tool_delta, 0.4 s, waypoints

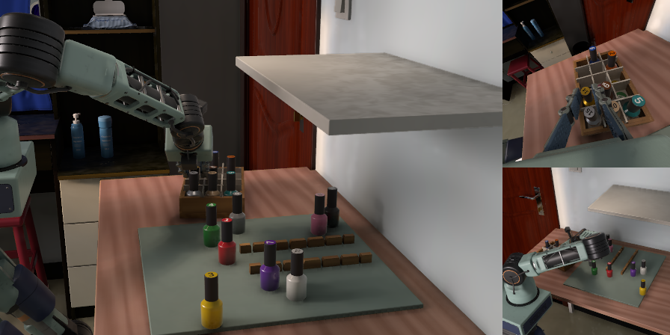R -130 440 1382, -2 63 78, 100 0 2, 27. Base. Camera 536, 0 30 95, 100 0 0

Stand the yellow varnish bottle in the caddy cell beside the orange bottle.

R508500494500500500500 B500500500
